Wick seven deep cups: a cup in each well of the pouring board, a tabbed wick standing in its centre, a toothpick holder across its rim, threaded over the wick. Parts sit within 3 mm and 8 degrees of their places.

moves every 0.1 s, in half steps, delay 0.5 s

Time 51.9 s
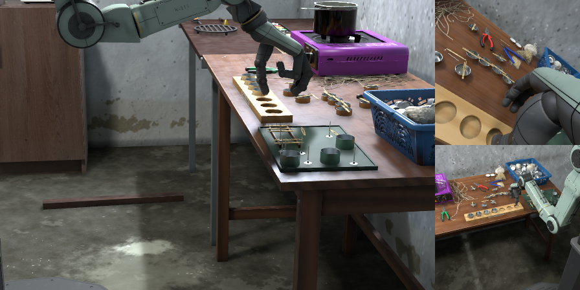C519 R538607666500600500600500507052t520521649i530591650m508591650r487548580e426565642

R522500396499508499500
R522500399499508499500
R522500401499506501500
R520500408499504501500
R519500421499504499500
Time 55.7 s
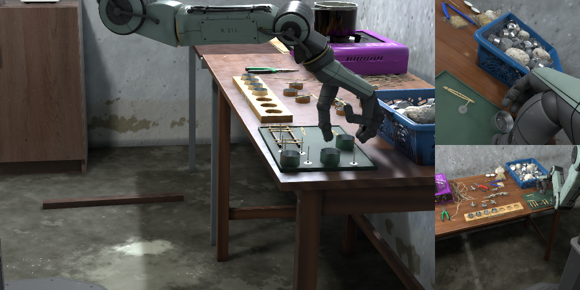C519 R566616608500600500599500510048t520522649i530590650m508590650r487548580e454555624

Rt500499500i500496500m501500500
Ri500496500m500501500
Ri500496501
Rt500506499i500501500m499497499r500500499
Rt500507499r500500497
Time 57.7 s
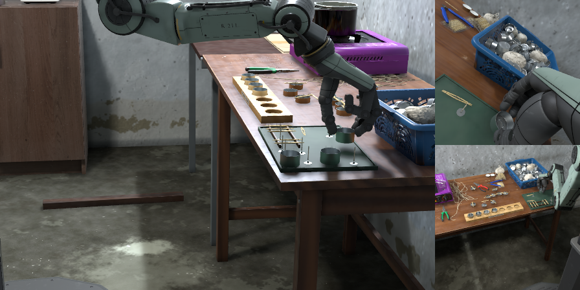C519 R566611608500600500600500510032t520529648i531581650m508581650r487550573e454555624

R461500593
R463502591
R464502593501498501500
R464500593
R463500591
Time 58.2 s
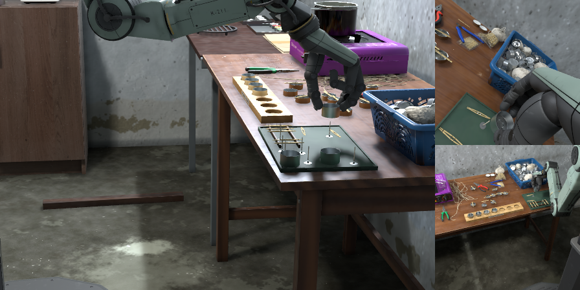C519 R559603625500600500599500510032t519529648i531581650m508581650r487550573e447559630

R461500593501498501500
R461500593
R463502591500498500500
R464500593
R463500591501498501500
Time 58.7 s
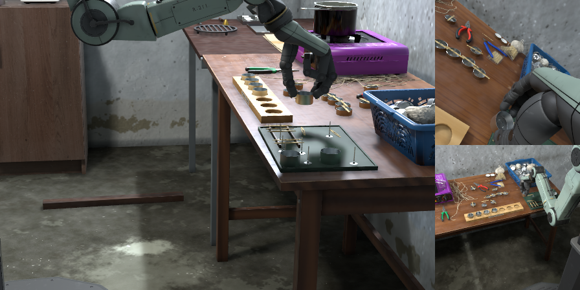C519 R548603650500600500599500511032t519529648i531581650m508581650r487550573e435563638

R464502587
R467508579
R476520559
R485532539
R492534521
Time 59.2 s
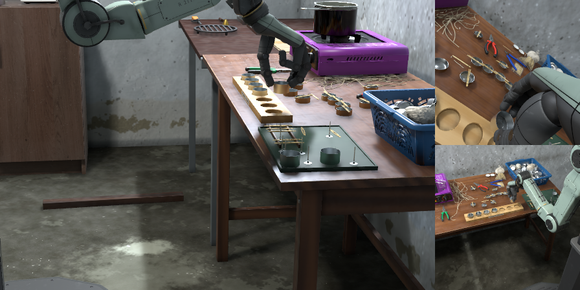C519 R537603676500600499599500513032t519529648i531581650m508581650r487550573e428565643

R496528507
R499516501
hold
R500500500
hold
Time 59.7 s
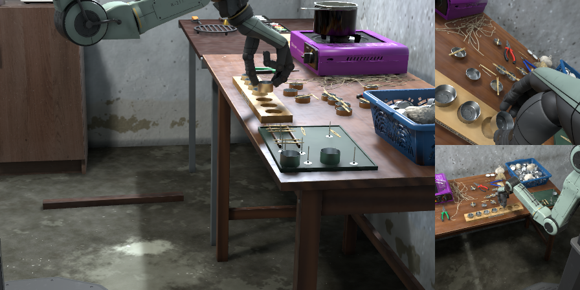C519 R530608692500600499599500513032t520529648i531581650m508581650r487550573e425565646

hold
R499504501
R499508501
R499512501
R500512500
R500512500
R500510500
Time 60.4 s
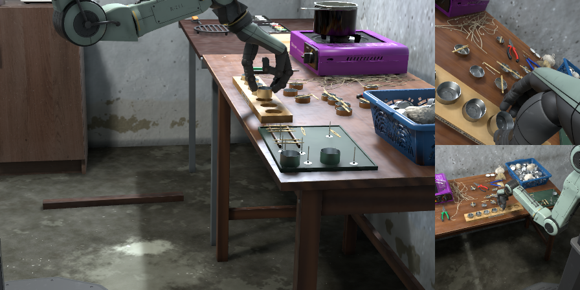C519 R530611693500600500599500513032t519529648i531581650m508581650r487550573e425565646

R500506500
R500504500t500503500
Rt500501500i500499500m500499500
Rt500499500i500501500m500501500
hold
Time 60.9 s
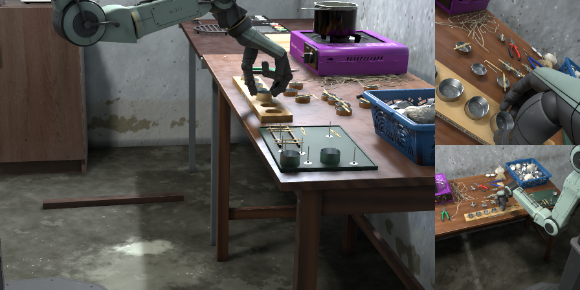C519 R530614693500600500599500513032t519529648i531581650m508581650r487550573e424565646

Rt500499500i500502500m500501500
Rt500499500m500501500
Rt500497500i500503500m500503500
Rt500494500i500508500m500508500r500500502
Rt500493500i500508500m500508500r500499504
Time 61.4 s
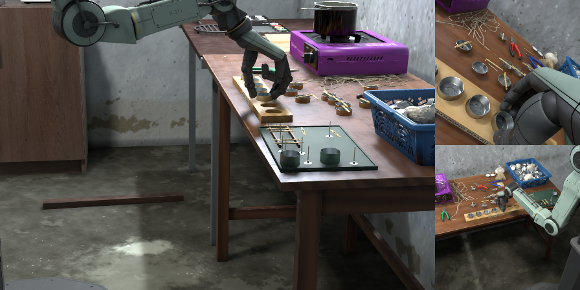C519 R530615693500600500599500513034t519528649i531581650m508581650r487550573e424565646

Rt500496500r500499505
hold
Rr500500502
hold
Rr500500501
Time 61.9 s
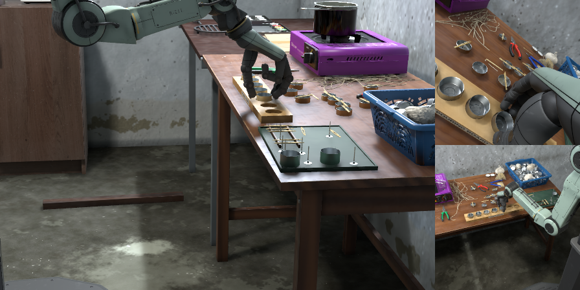C519 R530615693500600500599500513042t519525649i531586650m508586650r487550574e424565646

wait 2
R500494500
R500486500
R500480500
R500476497
R503472480
R508474459500498500500
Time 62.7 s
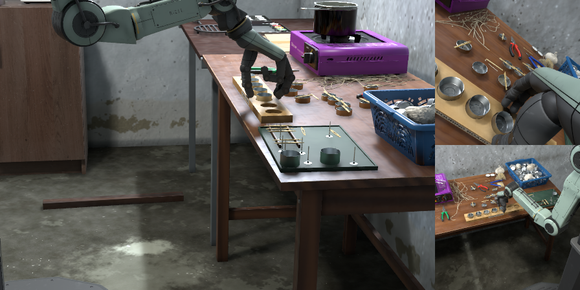C519 R530615693500600500599500513051t519521649i531591650m508591650r487549580e424565646

R515484435500496500500
R519492416500492500500
R520498406500488500500
R522500404500484500500
R522500404500482500500
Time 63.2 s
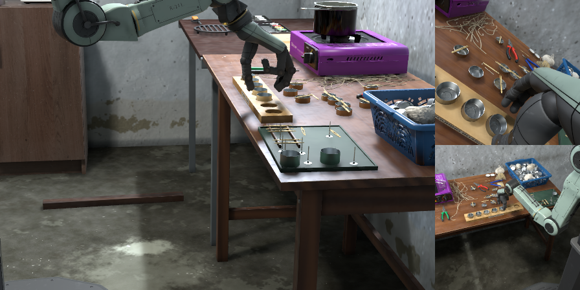C519 R530609692500600500599500513051t519521649i531591650m508591650r487549580e424565645

R522500404499480499500
R522500404499478499500
R520500403499478501500
R520500403499476501500
R523500403500476500500
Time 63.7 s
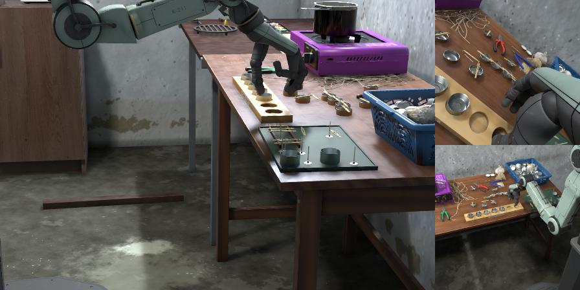C519 R535607669500600500597500523051t519521649i531591650m508591650r487549580e424566640

R522500404499476499500
R520500403497476500500
R520500403499478501500
R522498404500478500500
R522498404500480500500
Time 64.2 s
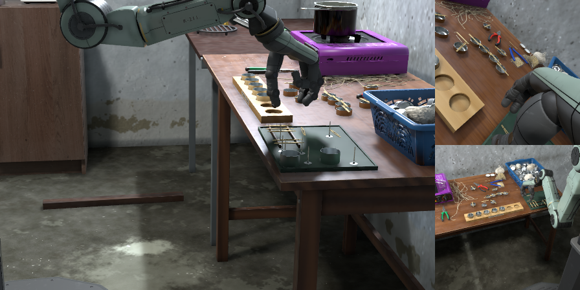C519 R541607642500600500590500543051t519521649i531591650m508591650r487549580e432564634

R522500404499482501500
R519500410497486500500
R517498417499490499500
R516500430500494500500
R512502444
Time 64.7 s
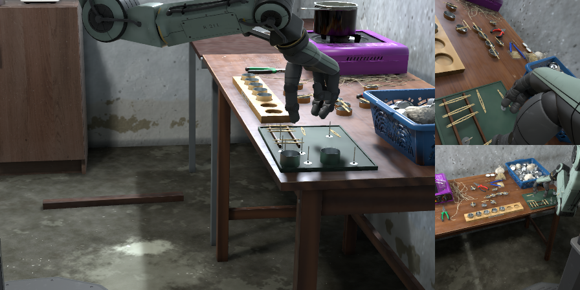C519 R548607615500600501578499562051t519521649i531591650m508591650r487549580e447558622

R509504461
R505506473
R502504487497500500500
R500502497
hold
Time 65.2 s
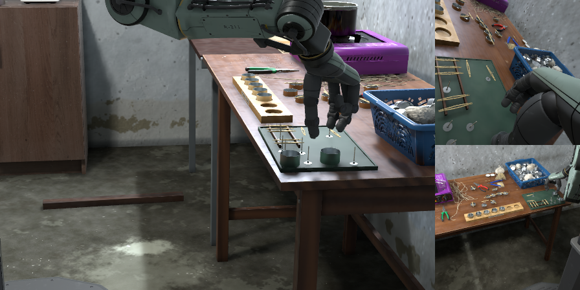C519 R553607591500600501570499572051t519521649i531591650m508591650r487549580e461547607

hold
R499514501
R497528503
R499528501
R500524500
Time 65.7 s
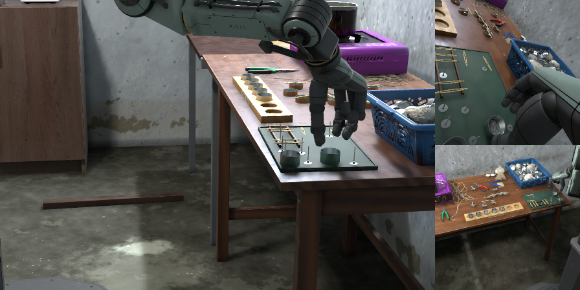C519 R555609585500600500569500572051t519521649i531591650m508591650r487549580e464543603

R500518500
R500512500
hold
hold
Rt500502500i500497500m500498500
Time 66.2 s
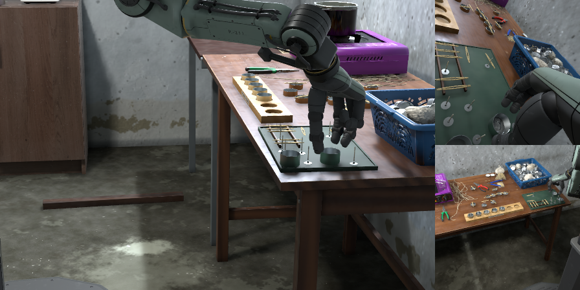C519 R554613585500600500570500572051t519521649i531591650m508591650r487549580e464543603

Rt500505500i500494500m500495500
Rt500505500
Rt500505500i500494500m500495500
Rt500504500i500494500m500495500
Rt500504500i500494500m500495500
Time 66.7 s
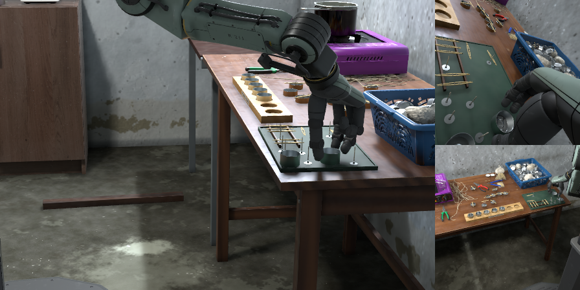C519 R555616585500600500570500572051t519521649i531591650m508591650r487549580e465542603

Rt500504500i500494500m500495500
Rt500500499i500494500m500495500
Rt500502499i500498499m500499499
Rt500505499r500500498
Rr500500496
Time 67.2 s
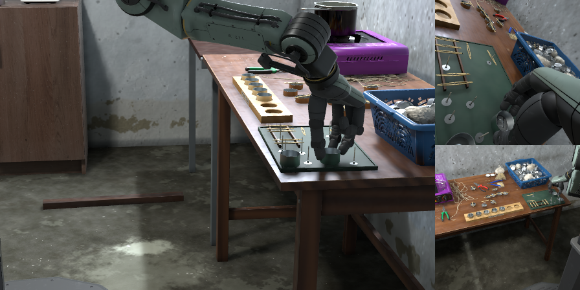C519 R554616585500600500570500572036t519528649i531582650m508583650r487549580e465543603

Rt501506500i499498500m500499500
Rr500500497
hold
Rr500501498
hold
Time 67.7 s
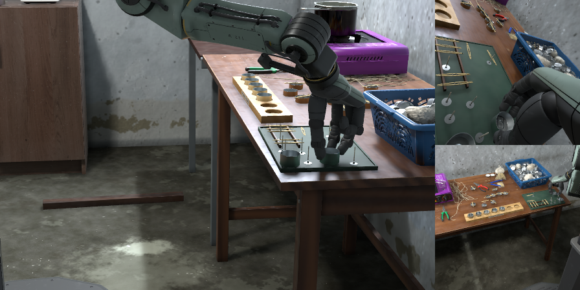C519 R554616585500600500570500572033t519528648i531579650m508581649r487549578e465543603

R500496500
R500490500
R500484500
R499476501
R498460507
R495450518
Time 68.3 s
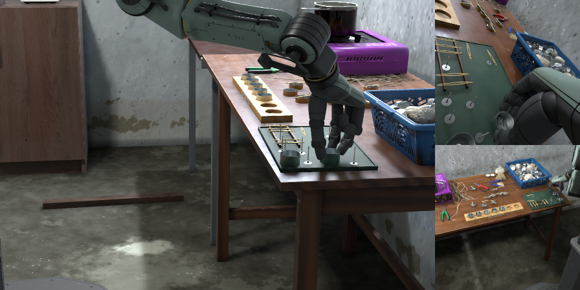C519 R554616585500600500570500572032t519529649i531579651m508581650r487549574e465543603

R488458548500504500500
R483474577500510500500
R478488593501514501500
R477496600501518501500
R477502603501522501500
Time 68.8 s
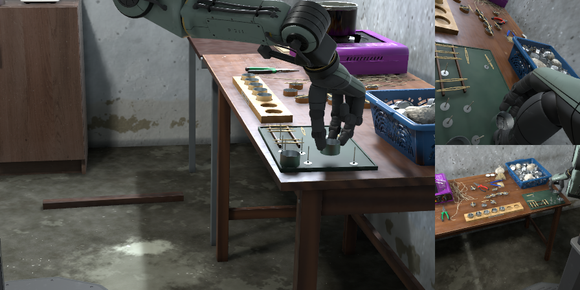C519 R554610586500600500570500572032t520529649i531579651m508581650r487550574e463544604

R477502603500524500500
R478500601501524499500
R478500601501526499500
R478502601500526500500
R475502601501526501500
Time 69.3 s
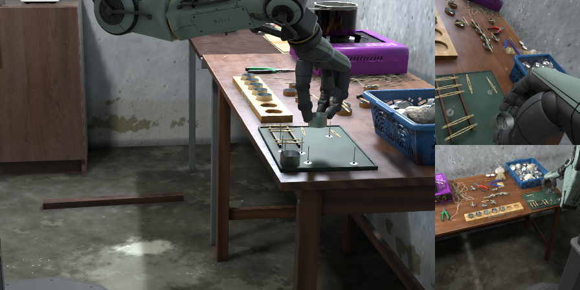C519 R549603606500600499577500564032t520529649i531579651m508581650r487550574e451555617

R477500600503526500500
R478500601501526499500
R478500601500524500500
R477500600500520500500
R478502596503516500500
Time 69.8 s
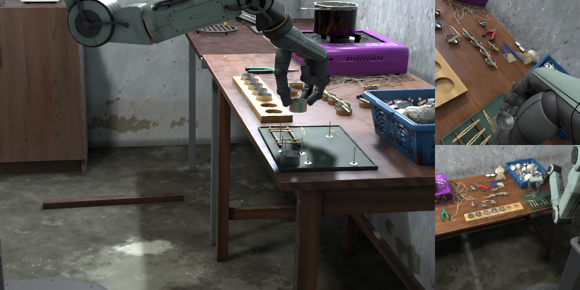C519 R543603634500600499590500543032t520529649i531579651m508581650r487550574e435563632

R480506589503514500500
R484520570
R489534549500504500500
R494536525
R497530508t500504499
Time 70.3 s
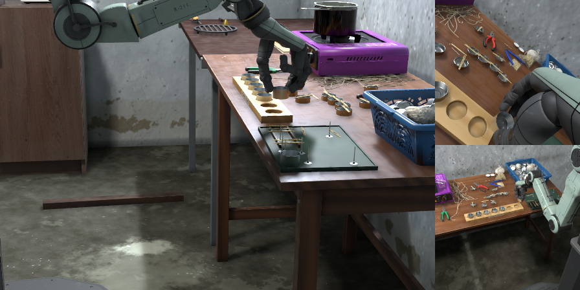C519 R536603662500600499598500521032t520529649i531579651m508581650r487550574e425566640

R499518501
hold
hold
hold
R500504500
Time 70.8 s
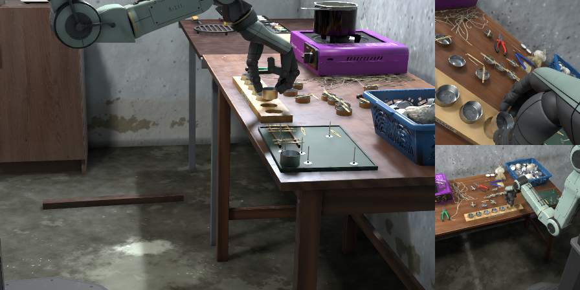C519 R532609679500600499599500513032t520529649i531579651m508581650r487550574e423566642

R501508501
R501512501
R500512500
R499512499
R500508500
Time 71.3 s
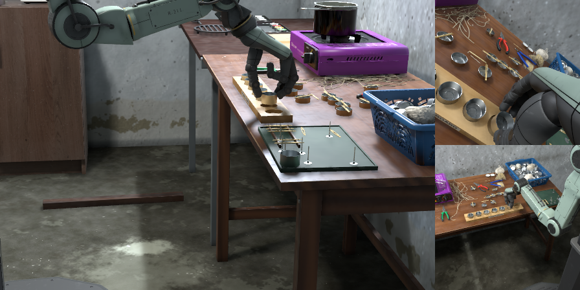C519 R532611679500600500599500514032t519529649i531579651m508581650r487550574e422566642

R500506500
Rt500503499
R500502500t500501500i500499500m500499500
Rt500499500i500501500m500501500
hold
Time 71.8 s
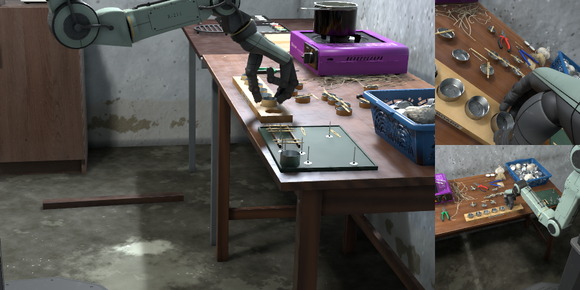C519 R532615679500600500599500514032t519529649i531579651m508581650r487550574e422566642

Rt500499500i500501500m500502500
Ri500502500
Rt500497500i500503500m500503500
Rt500494500i500508500m500506500r500500502
Rt500493500i500510500m500508500r500499504
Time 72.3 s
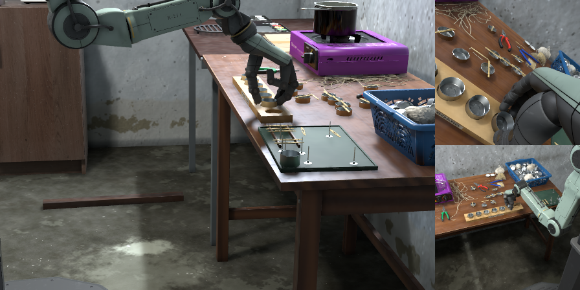C519 R532615679500600500599500514034t519528649i531580651m508582650r487550574e422566642

Rr500499505
Rt500498500i500503499
Rr500500502
hold
hold
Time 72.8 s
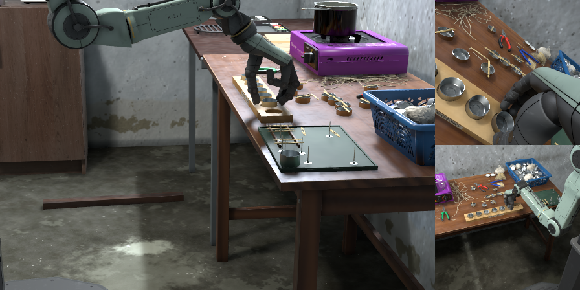C519 R532615679500600500599500514044t519523649i531586651m508587650r487549575e422566642

Rt501501500
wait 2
R500494500
R500488500
R500480500
R500474497
R499472482
R501474460
R501484435500506500500
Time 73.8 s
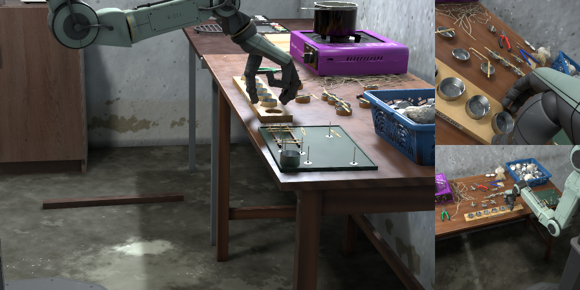C519 R532615679500600500599500514052t520521649i531591650m508592650r487549579e422566642

R502492415500512500500
R502496407500516500500
R501500402499520501500
R501502402499524501500
R502500404500528500500
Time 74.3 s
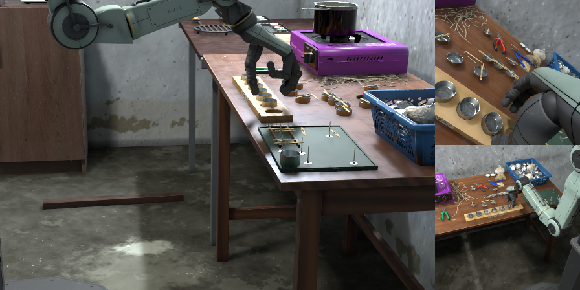C519 R532608675500600500599500514052t520521649i531591650m508592650r487549579e422566641

R502500404499530499500
R502500401497530500500
R502500401499530501500
R503500402499530501500
R502500401497530500500
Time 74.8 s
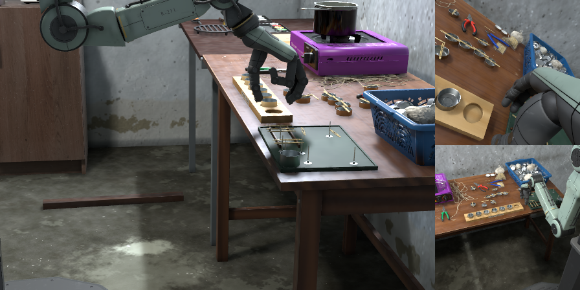C519 R533607650500600501600500497052t520521649i531591650m508592650r487549579e418567638

R501500402497528500500
R502500404497526500500
R502500404497524500500
R503500408497520500500
R503500417499516501500
